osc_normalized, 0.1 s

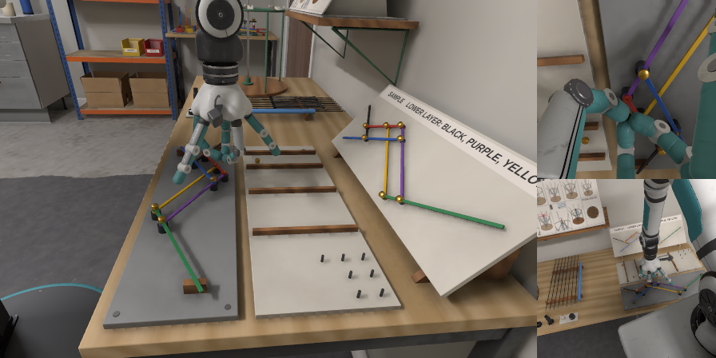R 521 -47 47, 0 0 -100, -34 94 0, 5, tips 0 -10 133, 107 -34 135, 6 8 133, -7 9 133, -102 -33 138. Camera 425 -589 320, 29 82 -49, 95 -31 4

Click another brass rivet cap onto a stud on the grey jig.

[0.000, 0.000, -0.031, 0.000, 0.000, 0.000, 1.00, 0.000, 0.000, 0.000, 0.000, 0.000, 0.000, 0.000, 0.000, 0.000, 0.000, 0.000, 0.000, 0.000, 0.000, 0.000]
